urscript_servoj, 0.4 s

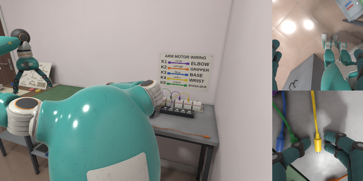R joints 97 -3 111 106 -76 -86 83, 405 -435 836, 0 1 -100, -98 -22 0, 22, tips 0 -20 145, 12 19 146, -12 19 146. L joints 115 82 -61 112 -58 109 -27, 366 244 1180, 0 0 -100, 0 -100 0, 126, tips 0 75 145, 12 -74 147, -12 -74 147. Torso joints 461. Base. Camera -541 104 1453, 85 -39 -36, -42 -91 -1
servoj([1.6932, -0.0593, 1.9453, 1.8426, -1.3239, -1.5019, 1.4429]) # right
rq_move(210) # right
set_thumb([0.000, -0.020, 0.145]) # right
set_index([0.012, 0.019, 0.146]) # right
set_middle([-0.012, 0.019, 0.146]) # right
servoj([2.0042, 1.4394, -1.0612, 1.9612, -1.0186, 1.9014, -0.4634]) # left
rq_move(0) # left
set_thumb([0.000, 0.075, 0.145]) # left
set_index([0.012, -0.074, 0.147]) # left
set_middle([-0.012, -0.074, 0.147]) # left
set_torso([0.461])
set_base([0.000, 0.000, 0.0000])

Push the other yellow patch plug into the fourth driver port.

servoj([1.6889, -0.0583, 1.9491, 1.8373, -1.3181, -1.4989, 1.4438]) # right
rq_move(227) # right
set_thumb([0.000, -0.016, 0.145]) # right
set_index([0.012, 0.015, 0.146]) # right
set_middle([-0.012, 0.014, 0.146]) # right
servoj([2.0053, 1.4368, -1.0615, 1.9594, -1.0192, 1.9023, -0.4623]) # left
set_base([0.000, 0.000, -0.0005])
